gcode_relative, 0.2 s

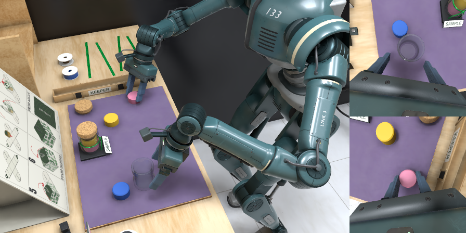R 518 -88 895, 36 18 -92, 46 -89 1, 42. L 538 273 922, 43 -14 -89, -32 -95 0, 90. Base. Camera 659 910 1714, -20 -71 -68, -95 30 -3

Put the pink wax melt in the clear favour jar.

T1 G91 G1 X0.0 Y0.0 Z0.0 A0.0 B0.0 C0.0 S38.3
T2 G91 G1 X17.2 Y-6.3 Z-0.1
